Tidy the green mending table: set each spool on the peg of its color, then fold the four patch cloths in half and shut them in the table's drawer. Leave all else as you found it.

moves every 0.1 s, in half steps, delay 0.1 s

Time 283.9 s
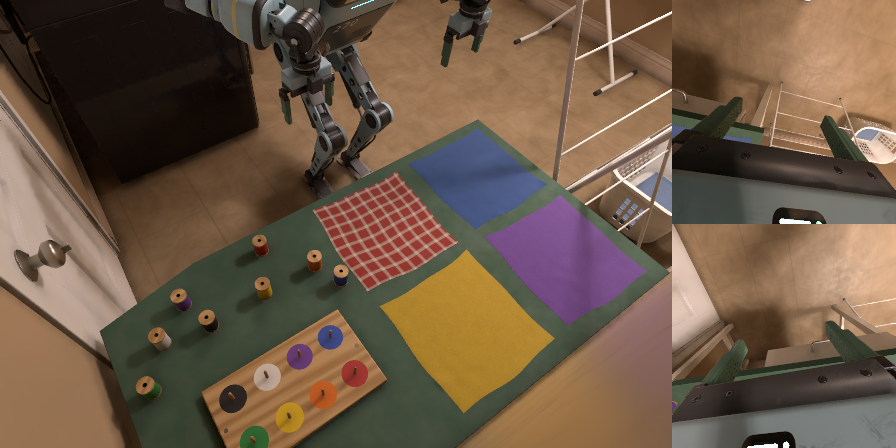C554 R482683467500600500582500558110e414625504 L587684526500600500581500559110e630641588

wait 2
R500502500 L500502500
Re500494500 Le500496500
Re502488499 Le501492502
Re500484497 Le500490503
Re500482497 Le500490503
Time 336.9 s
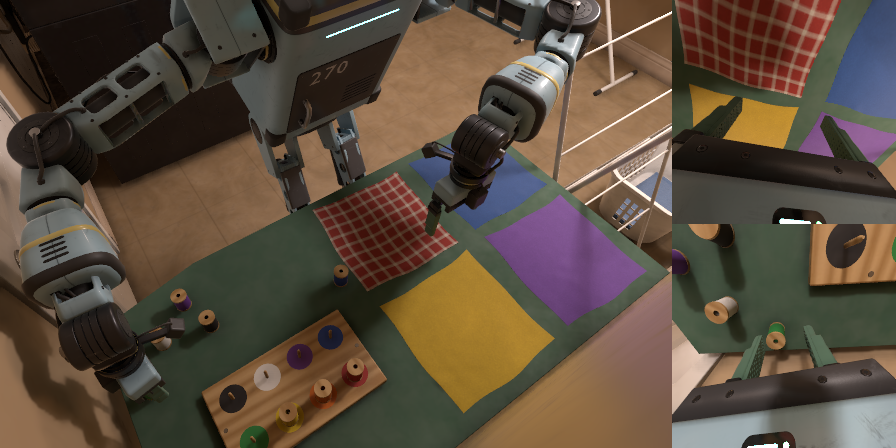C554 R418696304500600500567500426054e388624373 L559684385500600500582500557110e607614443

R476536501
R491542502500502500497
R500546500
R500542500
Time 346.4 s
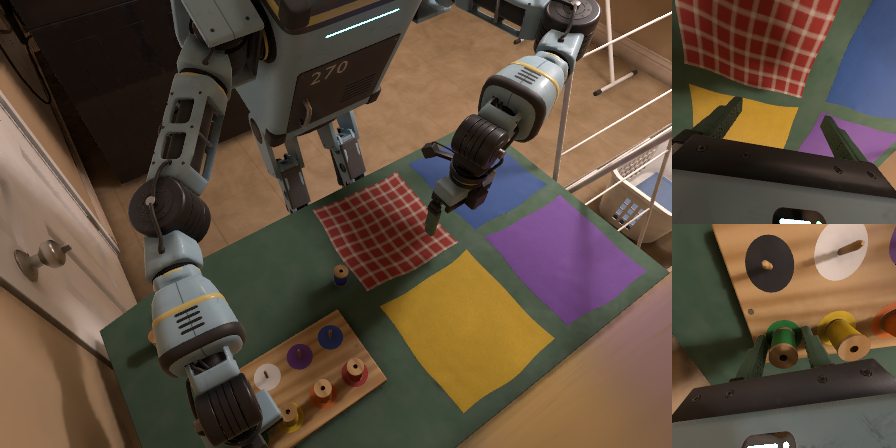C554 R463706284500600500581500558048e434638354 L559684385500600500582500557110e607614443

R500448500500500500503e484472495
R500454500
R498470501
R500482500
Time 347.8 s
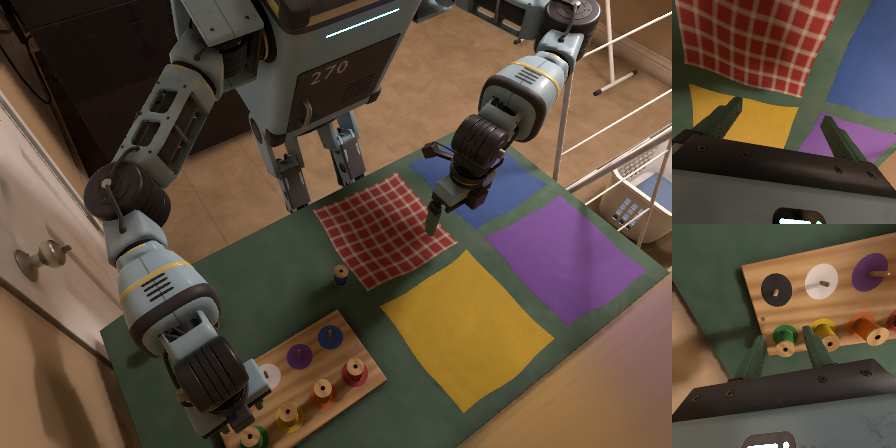C554 R459692293500600499581501558052e419633356 L559684385500600500582500557110e607614443

R459502581
R459504581
R459504581
R459506581
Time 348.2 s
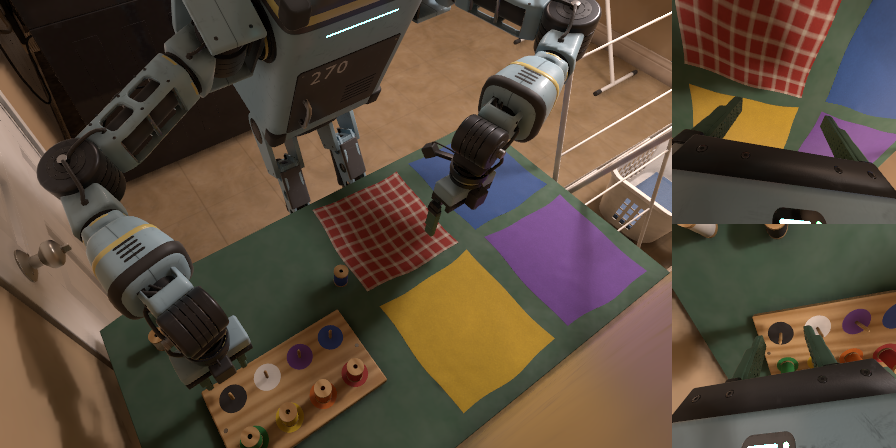C554 R450692310500600499581501558054e400630365 L559684385500600500582500557110e607614443

R456506581502500499503
R456504581
R459506579
R465520567503500500500
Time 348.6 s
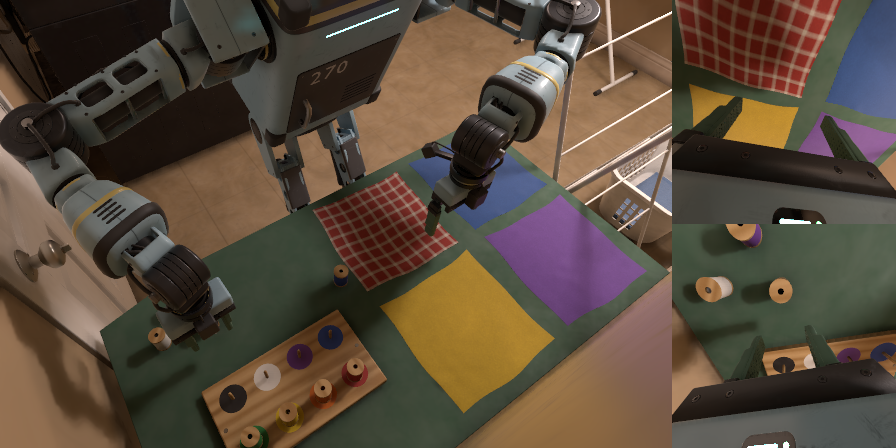C554 R441693327500600499581501558057e386621375 L559684385500600500582500557110e607614443

R473534553504500499497
R484542532
R492546516
R498548504500500500497
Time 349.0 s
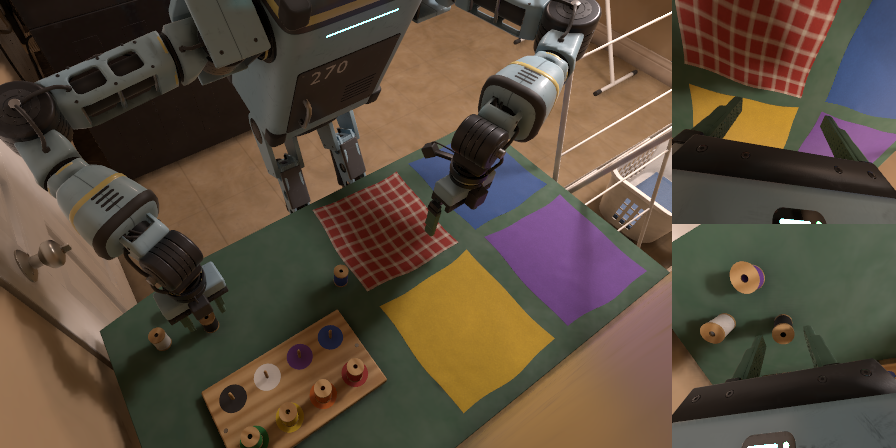C554 R436701336500600500581500559054e380615381 L559684385500600500582500557110e607614443

R500548500
R500538500
R500528500
R500514500
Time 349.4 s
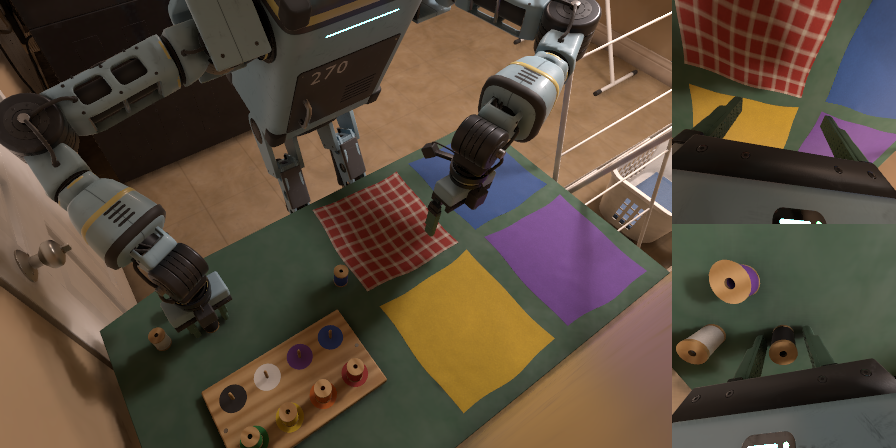C554 R435710337500600500581500559051e382619379 L559684385500600500582500557110e607614443

hold
hold
R500502500500500500497
hold
R500502500500500500497
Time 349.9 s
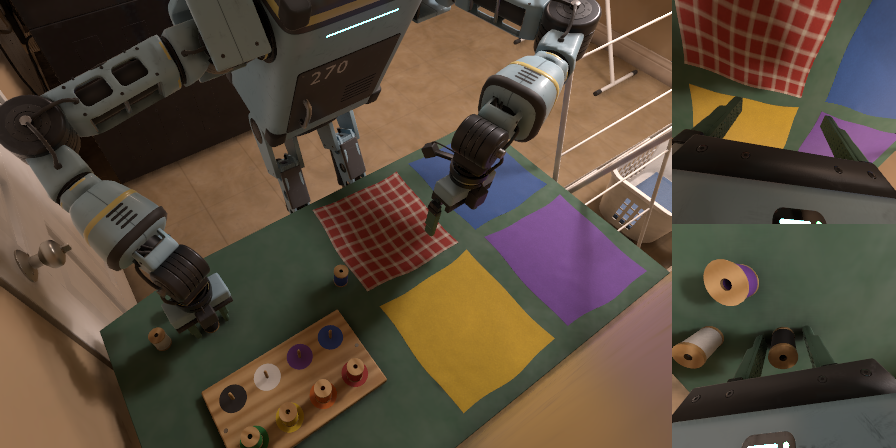C554 R435711337500600500581500558048e382620379 L559684385500600500582500557110e607614443

hold
R500502500500500500497
hold
R500502500500500497497
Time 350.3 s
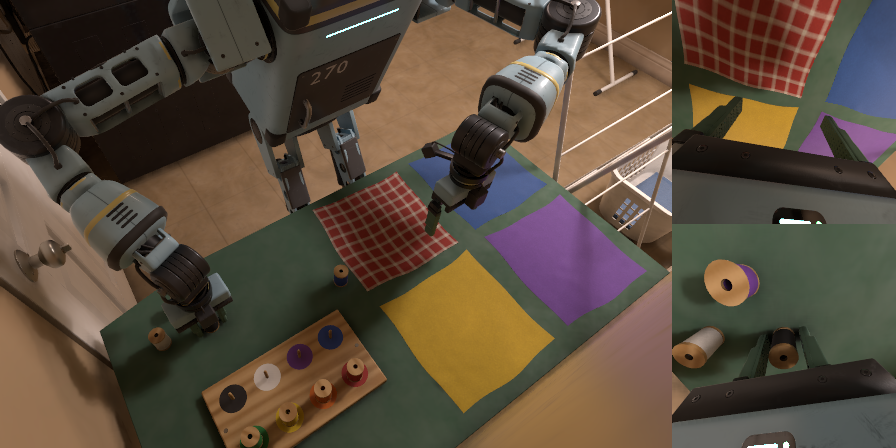C554 R435711337499600500581501558042e382620379 L559684385500600500582500557110e607614443

hold
R500502500500500500497
hold
R502502499500500500497
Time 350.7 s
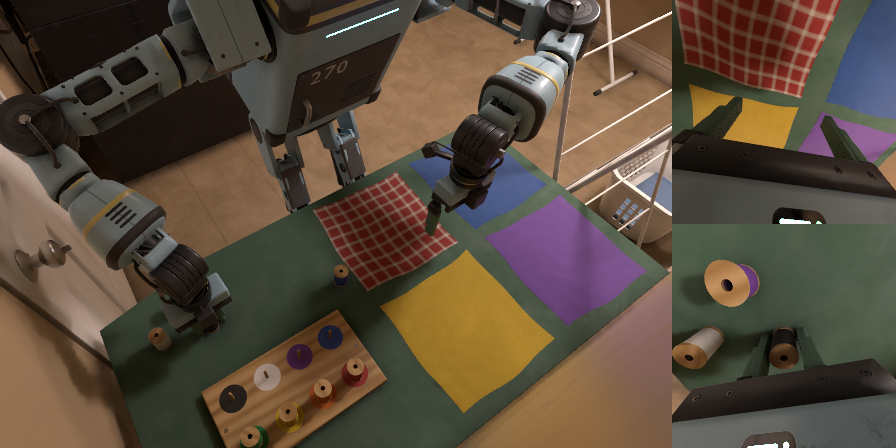C554 R435711337500600500581500558036e382619379 L559684385500600500582500557110e607614443

hold
R501502502502500499497
hold
R500502500500500500497
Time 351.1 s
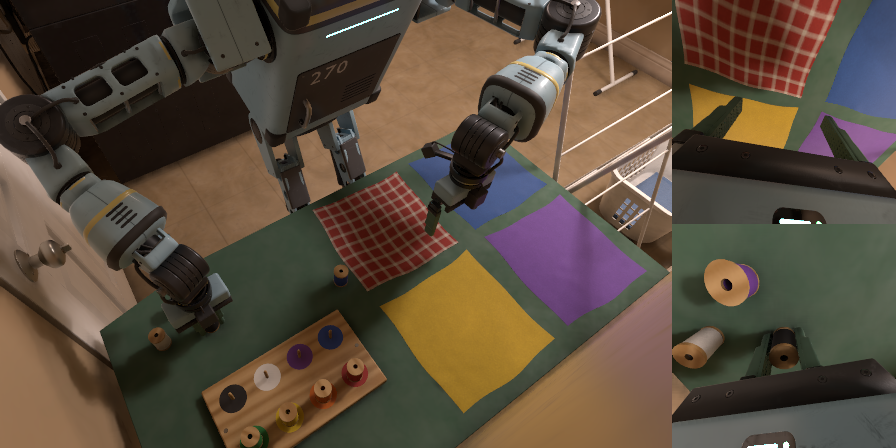C554 R435711337500600500581500558030e382620379 L559684385500600500582500557110e607614443

hold
hold
hold
R500488500
R500474500
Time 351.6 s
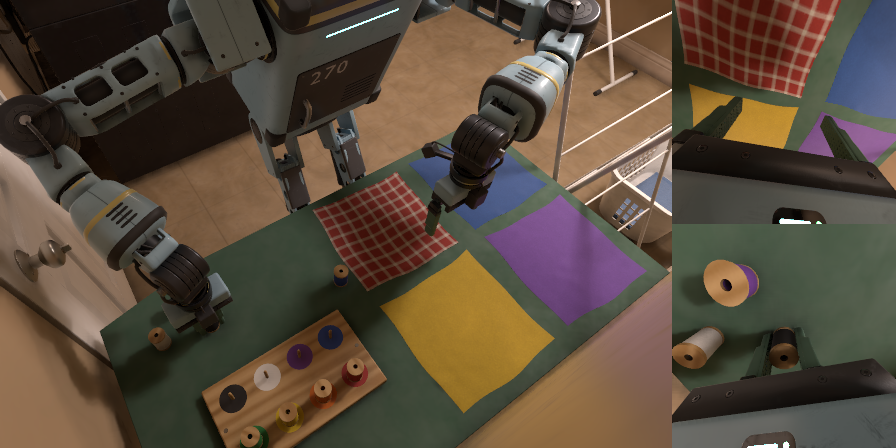C554 R435711337500600500581500558030e382620379 L559684385500600500582500557110e607614443

R502454496
R502440493
R508432481
R515436466
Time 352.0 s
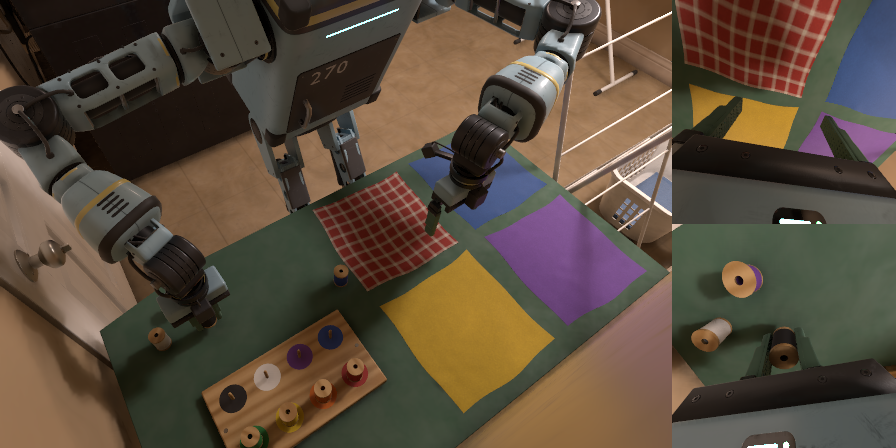C554 R436702336500600500581500558030e381616381 L559684385500600500582500557110e607614443

R525458446
R532484430
R536498422e549542453
R535498421
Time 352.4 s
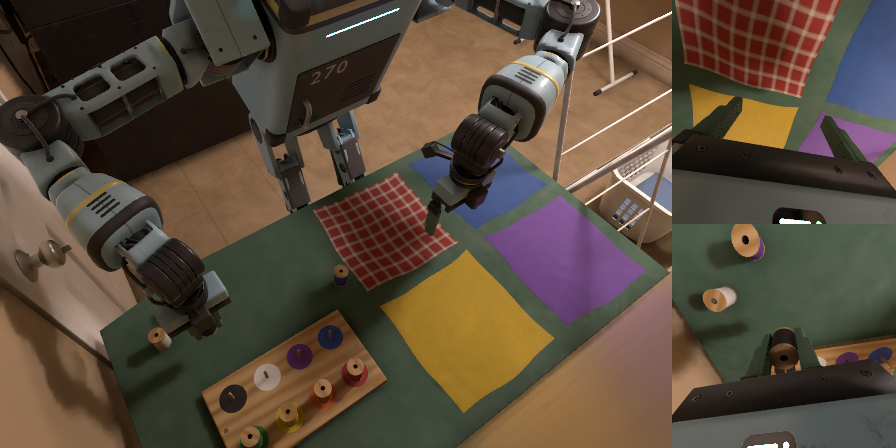C554 R441692325500600500581500558030e385621376 L559684385500600500582500557110e607614443

R535496421
R533500427
R527508439498500501500
R521516454
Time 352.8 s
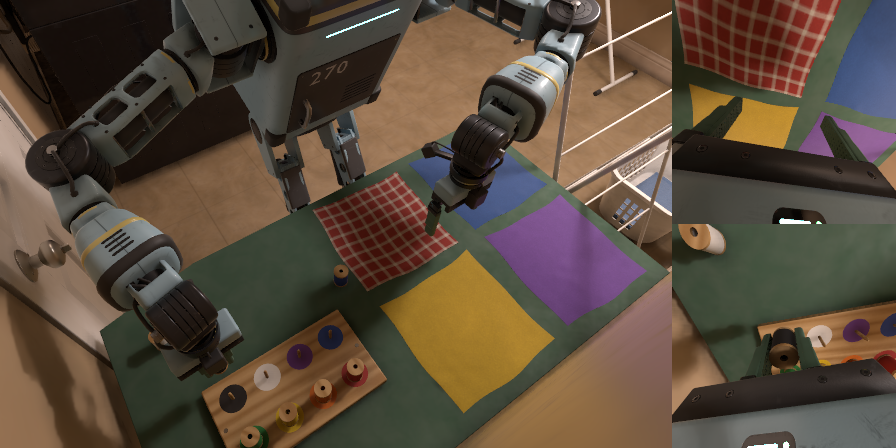C554 R448692309501600501581499558030e398628366 L559684385500600500582500557110e607614443

R514518469
R509512478
R504506489
hold
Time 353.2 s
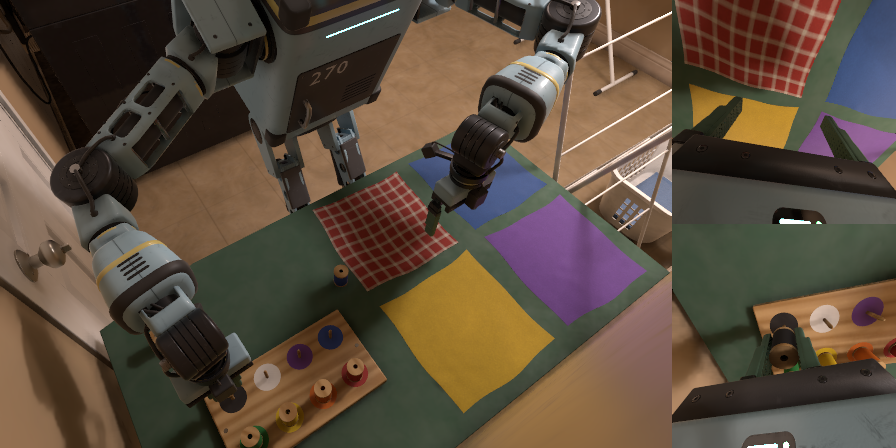C554 R452695301500600501581500558030e405632362 L559684385500600500582500557110e607614443

hold
hold
R502504499
R502508499
R502508499
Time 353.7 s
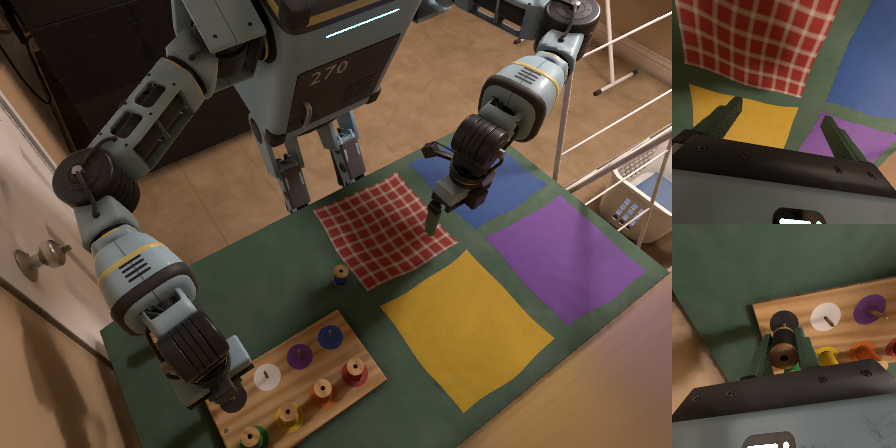C554 R452696301500600500581500558030e406632362 L559684385500600500582500557110e607614443

R500508500
R500510500
R500512500
R500516500
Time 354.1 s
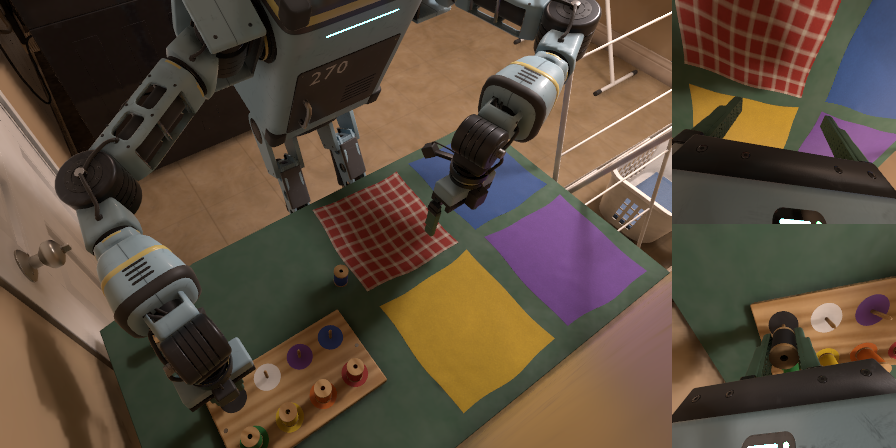C554 R452698301500600500581500558030e406633362 L559684385500600500582500557110e607614443

R500518500
hold
hold
R500500500
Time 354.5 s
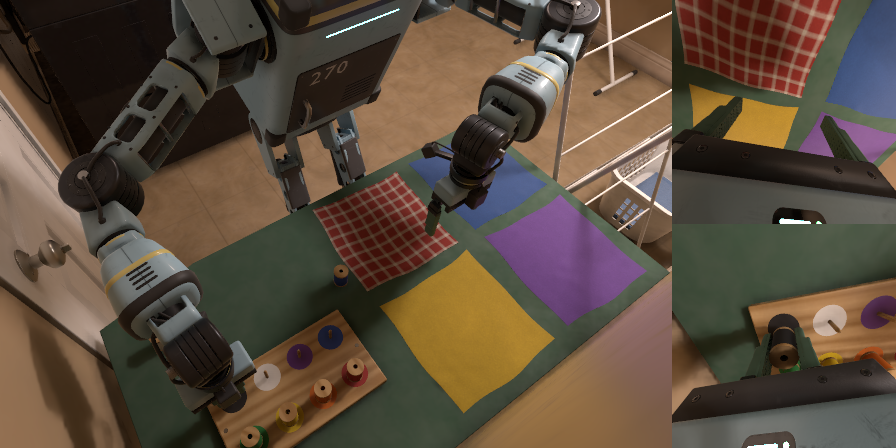C554 R452701301500600500581500558030e407634362 L559684385500600500582500557110e607614443

hold
R500502500
R500508500
R500518500
R500522500
R500520500
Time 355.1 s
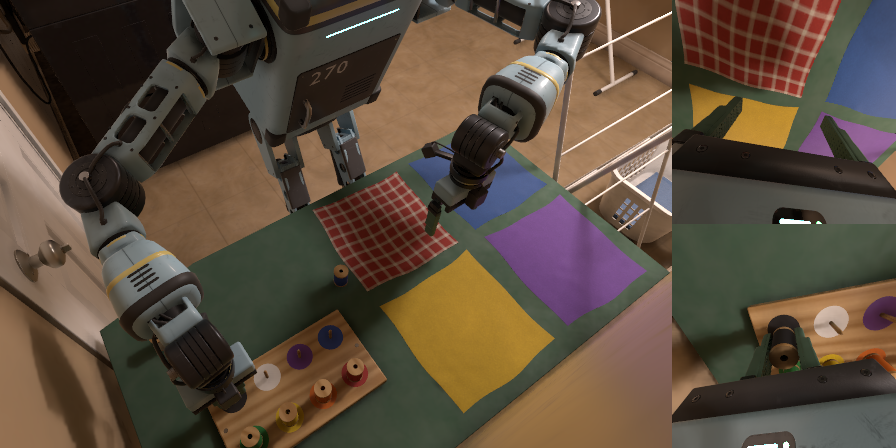C554 R452703301500600500581500558030e407635362 L559684385500600500582500557110e607614443

R500516500
R498514501
hold
R500502500
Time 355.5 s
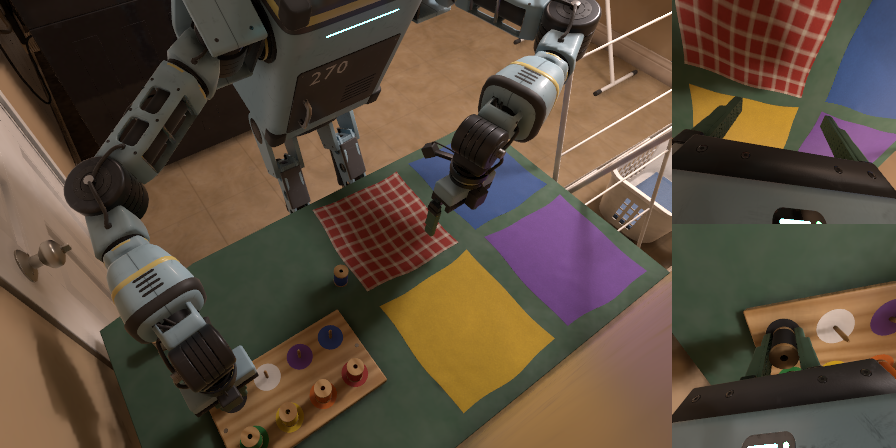C554 R452706301500600500581500558030e408636362 L559684385500600500582500557110e607614443

hold
hold
R500500500500500500518
hold
hold
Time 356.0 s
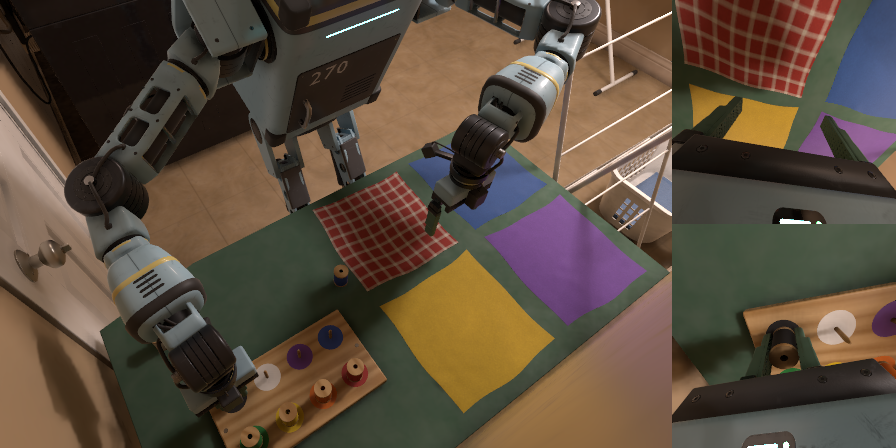C554 R452707301500600500581500558033e408636362 L559684385500600500582500557110e607614443

hold
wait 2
R500488500
R500472500
R499456498
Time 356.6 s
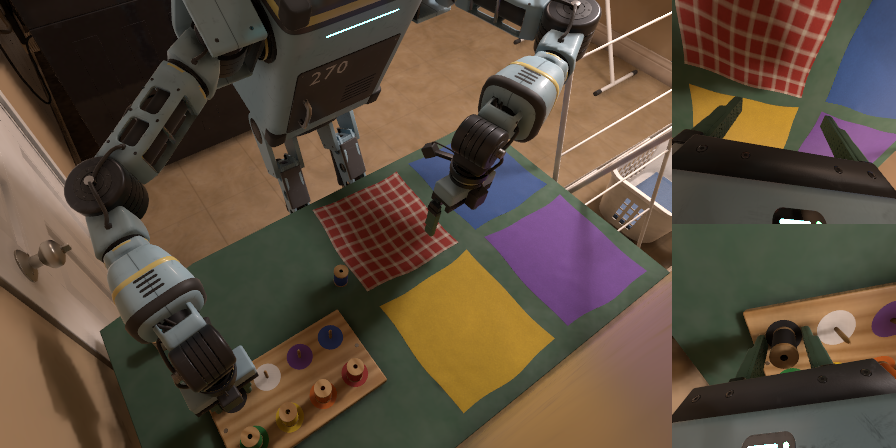C554 R452706301500600500581500558048e408636362 L559684385500600500582500557110e607614443

R500450500500500500503
R500454500
R500466500
R500484500
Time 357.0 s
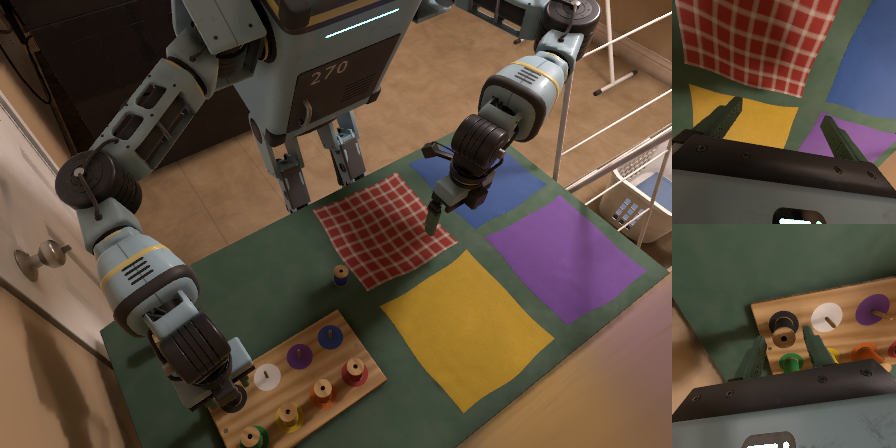C554 R452696301500600500581500558051e406633362 L559684385500600500582500557110e607614443

hold
hold
hold
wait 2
R486496511
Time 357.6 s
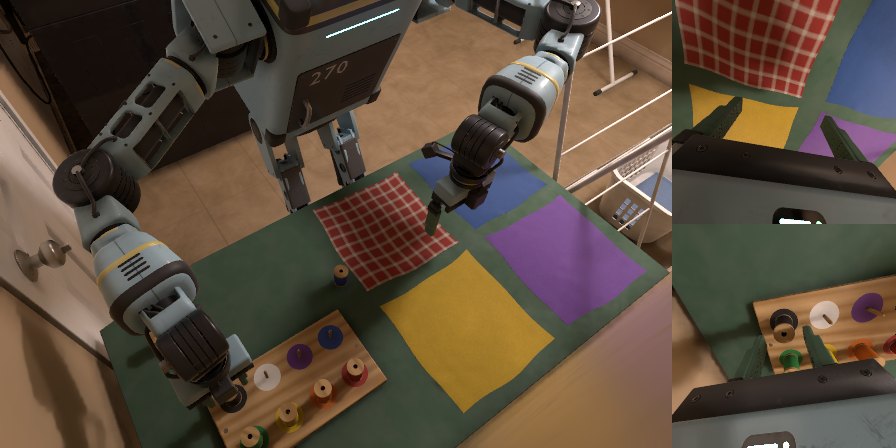C554 R452694301500600500581500558051e406632362 L559684385500600500582500557110e607614443

R469490521
R448488534
R435492544500500500503
R431498548
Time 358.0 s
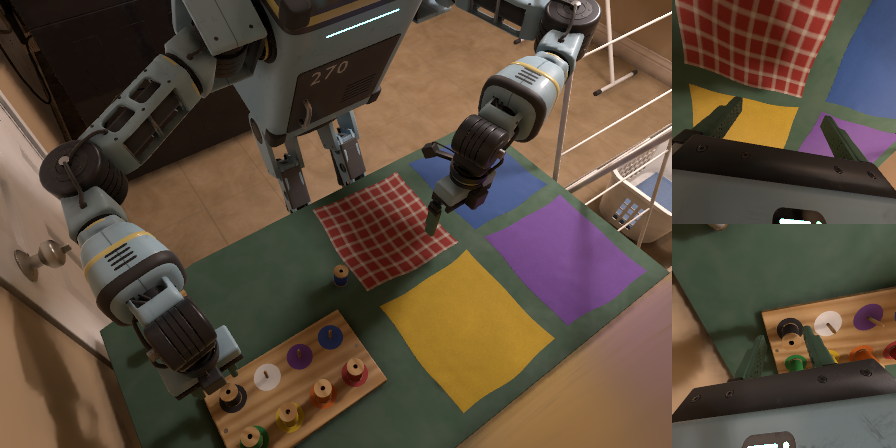C554 R446692305500600500581500558051e399629366 L559684385500600500582500557110e607614443

R432504549
R429506549
R429506549502500499500
R431506548
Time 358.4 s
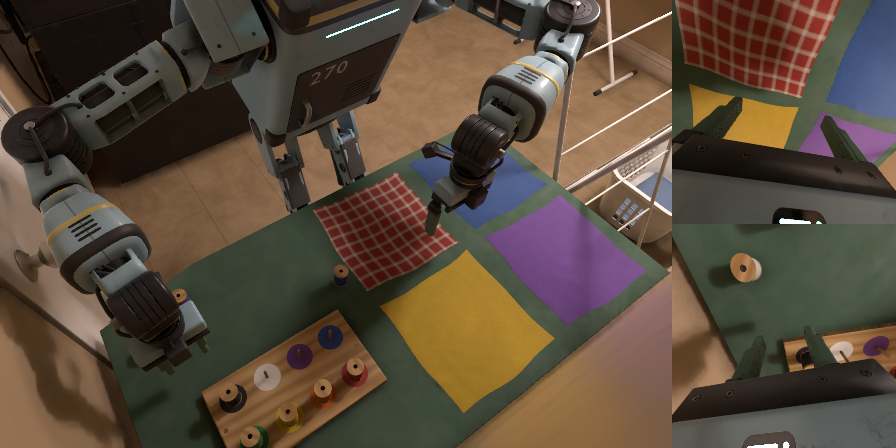C554 R431693315500600499581501558054e385621376 L559684385500600500582500557110e607614443

R432510546502500499503
R443522541
R457534530
R475542517500500500497
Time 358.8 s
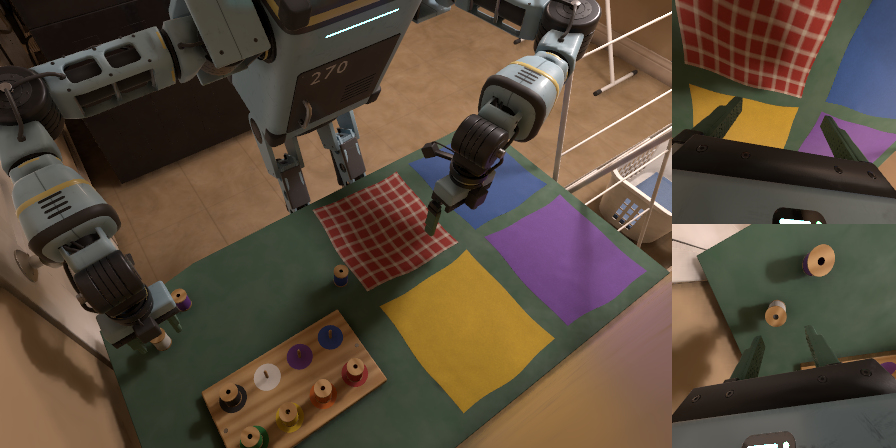C554 R417695325500600500581500558057e378610385 L559684385500600500582500557110e607614443

R489546506
R498548501501500502497
R500546500
R500536500500500500500
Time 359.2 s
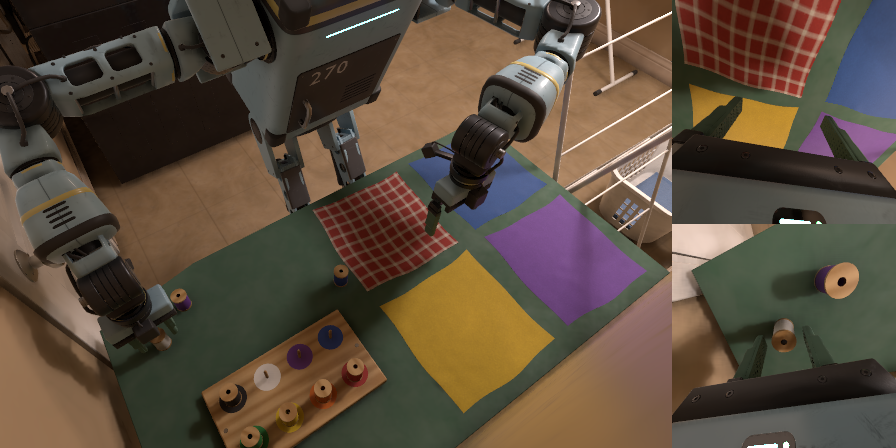C554 R413705327500600500581500558051e378612384 L559684385500600500582500557110e607614443

R500526500
R501514502
hold
hold
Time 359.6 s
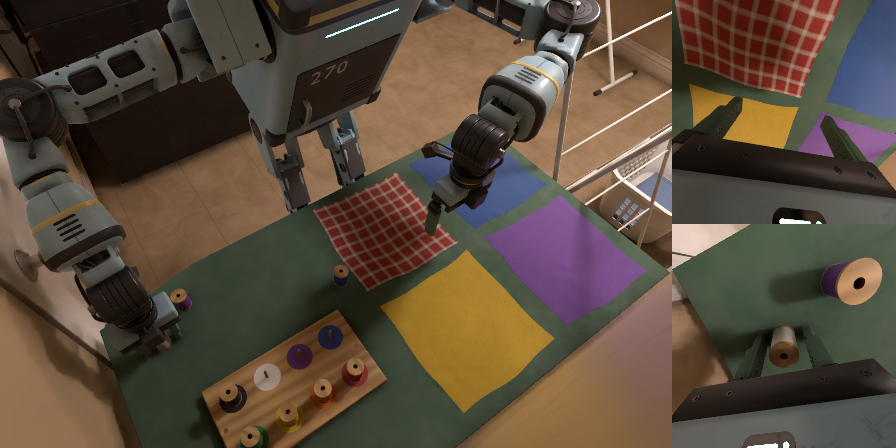C554 R413711327500600500581500558051e379614383 L559684385500600500582500557110e607614443

R500502500500500500497
hold
hold
R500502500502500499497
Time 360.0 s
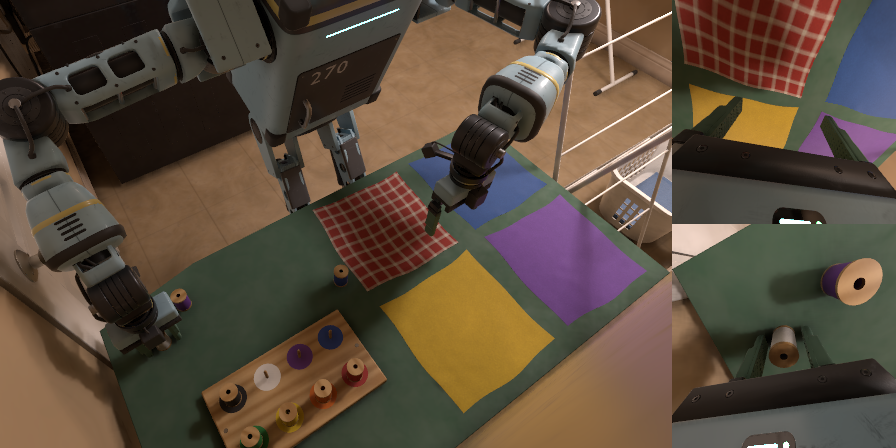C554 R413711327500600500581501558048e379614383 L559684385500600500582500557110e607614443

hold
R500502500500500500497
hold
R500502500500500500497
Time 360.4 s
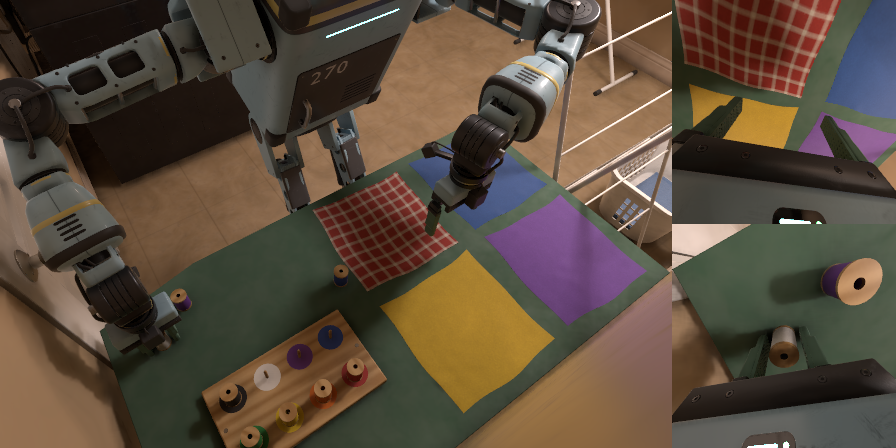C554 R413711327500600500581500558042e379614382 L559684385500600500582500557110e607614443

hold
R501502502500500500497
hold
R500502500502500499497
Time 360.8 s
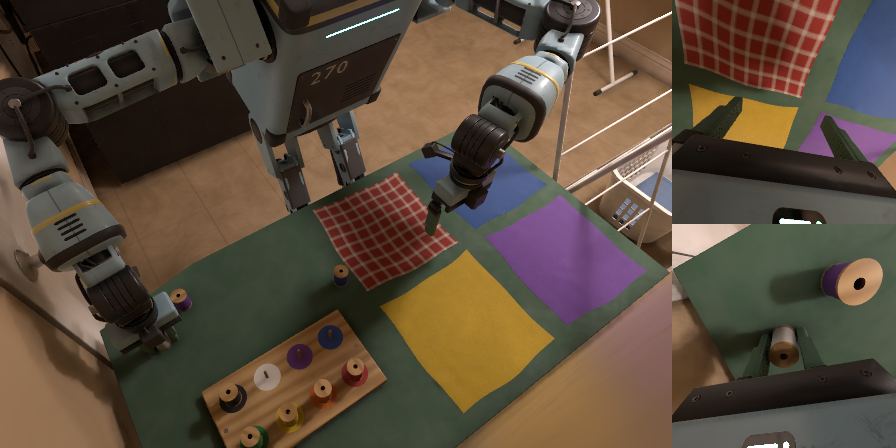C554 R413711327499600500581501558036e379614383 L559684385500600500582500557110e607614443

hold
R500502500500500500497
hold
R500502500500500500497
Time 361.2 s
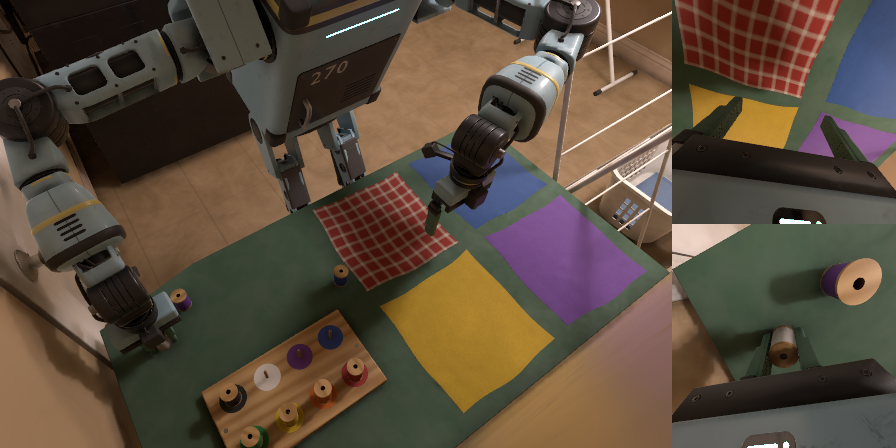C554 R413711327500600500581500558030e379614382 L559684385500600500582500557110e607614443

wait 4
R500488500
R500474500
R502454499
R506442498
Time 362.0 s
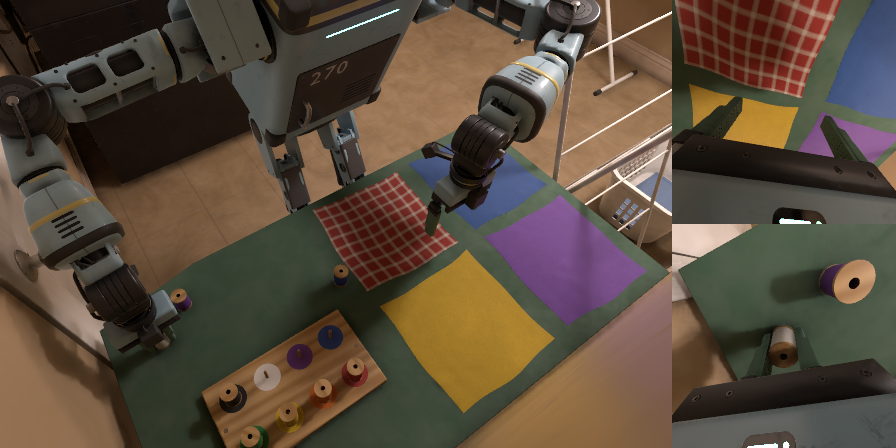C554 R413708327500600500581500558029e379613383 L559684385500600500582500557110e607614443

R518432494e491488512
R534434489
R555456480
R571486478
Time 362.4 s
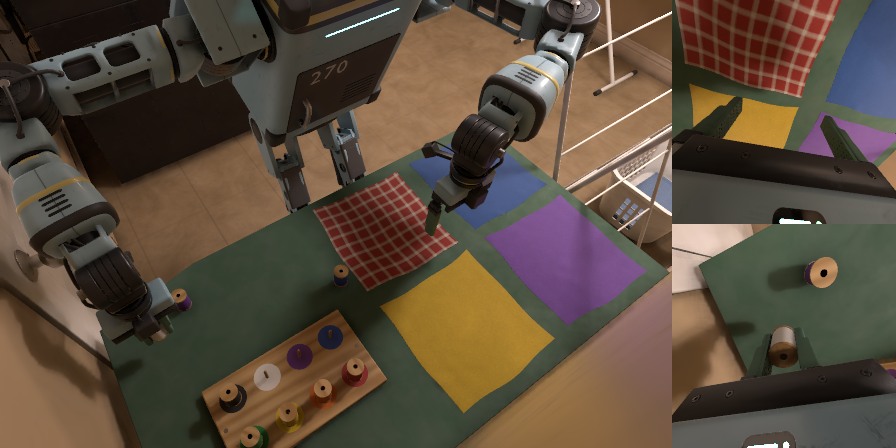C554 R417694326500600500581500558029e377610385 L559684385500600500582500557110e607613444

R579498475
R578498474
R579498472
R579498475
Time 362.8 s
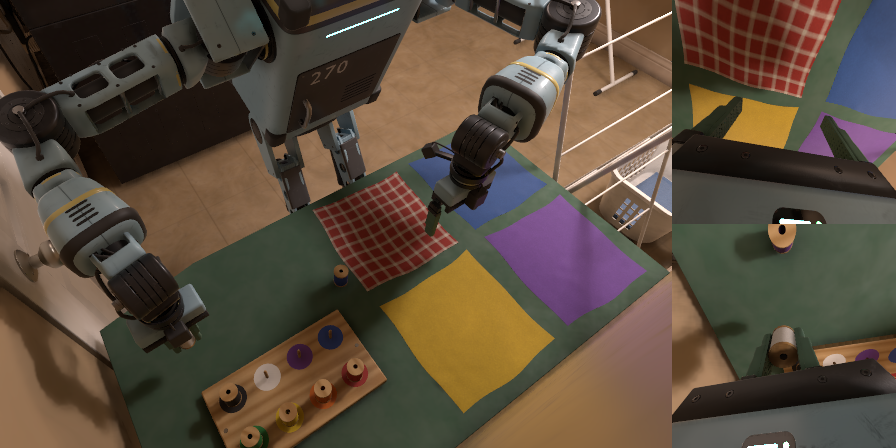C554 R433692321500600500581500558029e384619377 L559684385500600500582500557110e607614443

R579500475
R579500475
R581498474
R576498475
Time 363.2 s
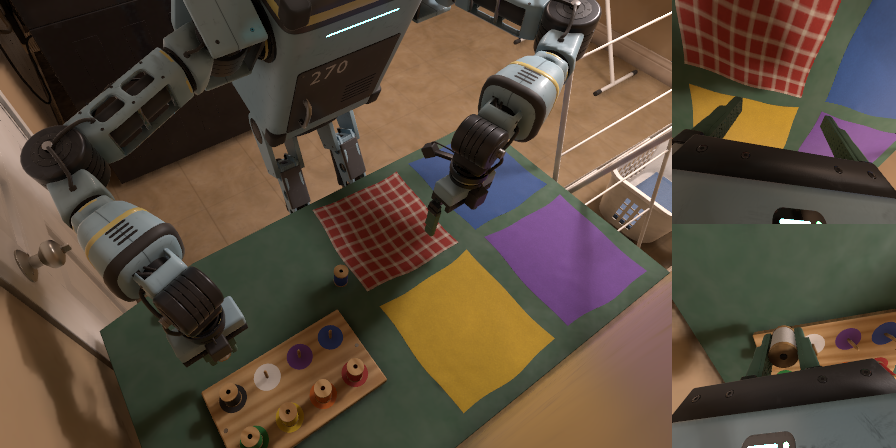C554 R450692315500600501581500558029e395628368 L559684385500600500582500557110e607613443

R563508480
R546516485
R530518490e528508487
R520512493
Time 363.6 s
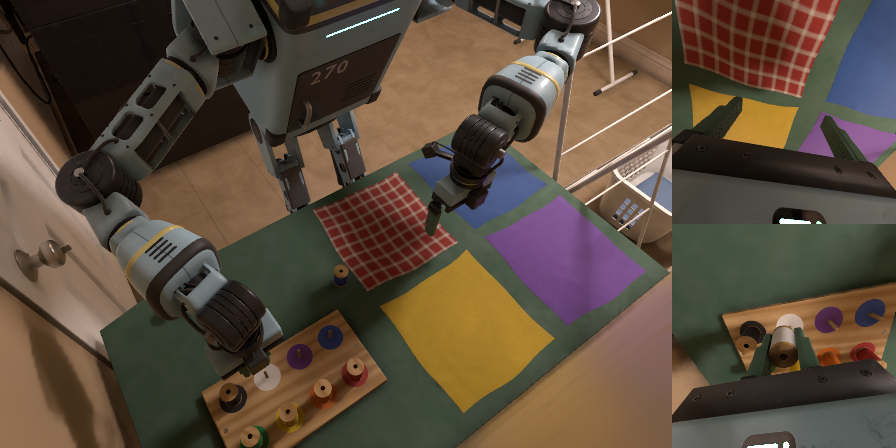C554 R464694311500600501581500558029e407634362 L560684385500600500582500557110e607613443

R512506496
hold
hold
hold
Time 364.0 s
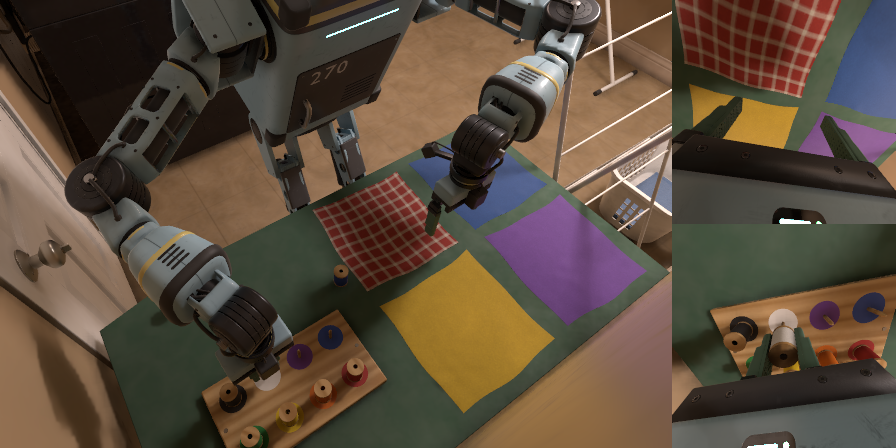C554 R467695310500600501581500558029e410634361 L559684385500600500582500557110e607614443

R499504498
R499508498
R500510500
R500508500
R498510501
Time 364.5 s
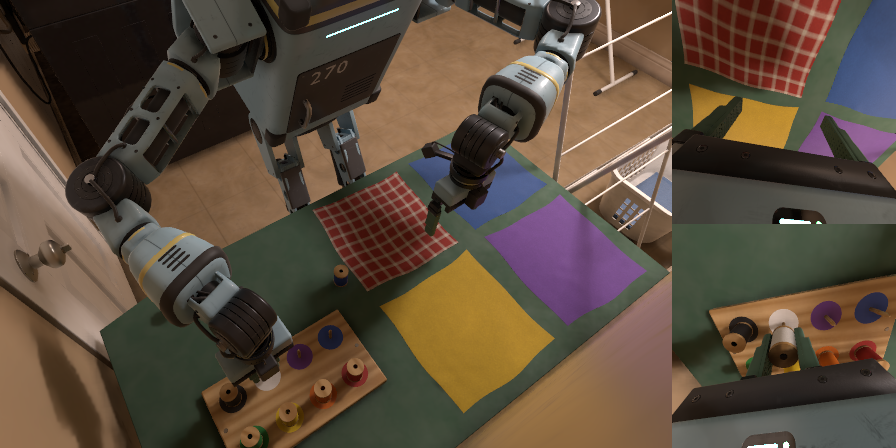C554 R467697310500600500581500558029e410635361 L559684385500600500582500557110e607614443

R498514501
R500516500
R500516500
R500510500
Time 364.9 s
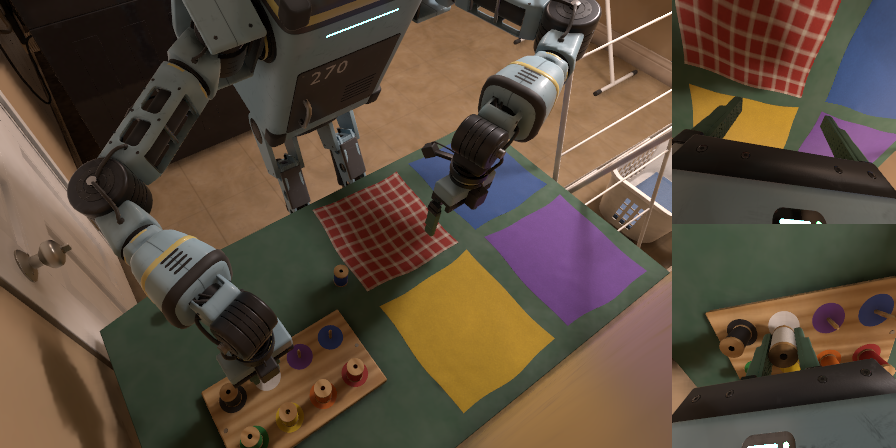C554 R467699310500600501581500558029e410636361 L559684385500600500582500557110e607614444

hold
R500500500
hold
R500502500
R500508500
R500518500
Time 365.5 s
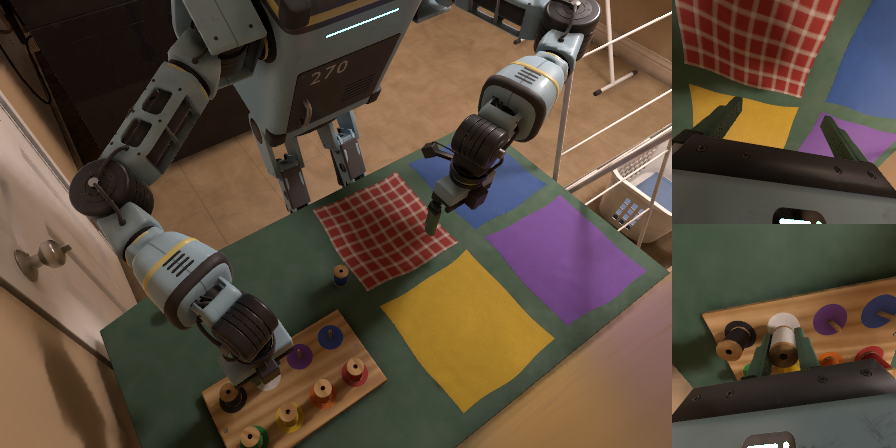C554 R467701310500600500581500558029e410636361 L559684385500600500582500557110e607614444

R500522500
R500522500
R500518500
R500512500
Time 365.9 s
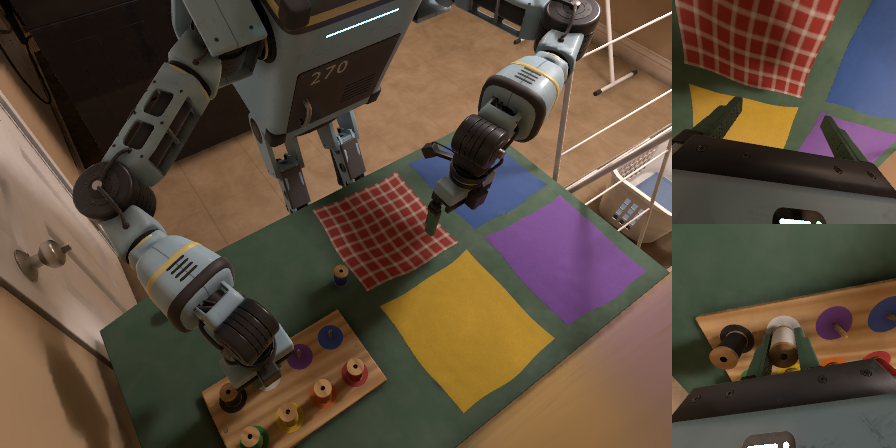C554 R467705310500600501581500558029e411638361 L559684385500600500582500557110e607614443

R502506499
hold
hold
hold
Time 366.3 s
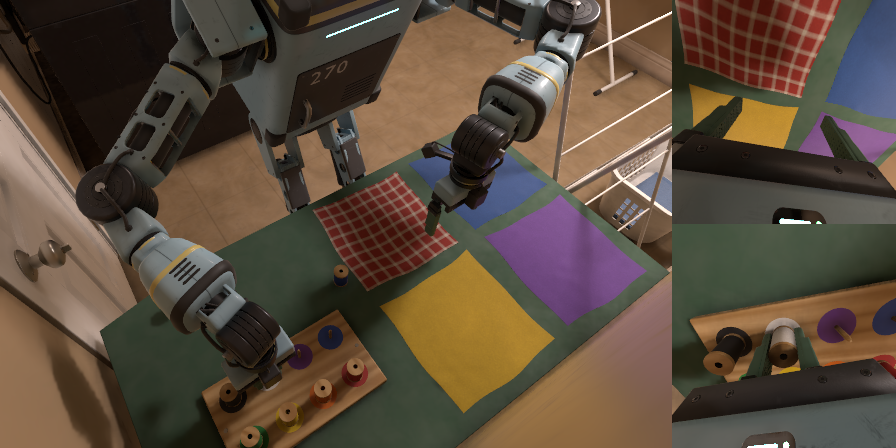C554 R467707310500600501581500558029e411639361 L559684385500600500582500557110e607614444

R500500500499500498519
hold
hold
hold
hold
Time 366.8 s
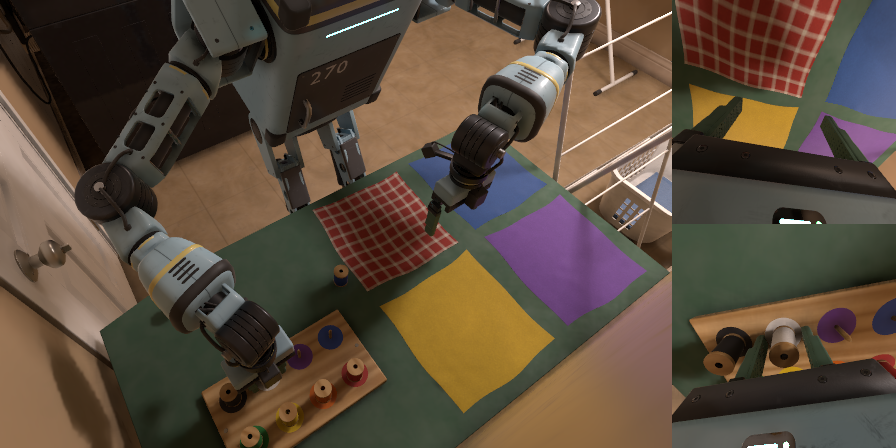C554 R467707310501600500581500558048e411639361 L559684385500600500582500557110e607614443

hold
R500488500
R500472500
R500456500
R498448501
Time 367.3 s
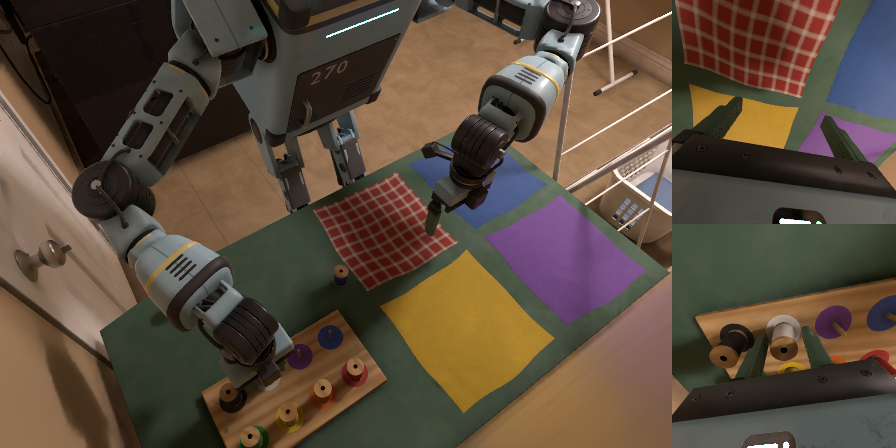C554 R467703310501600500581500558048e410638361 L559684385500600500582500557110e607614443

R500454500
R500466500
R500484500501500502500
hold
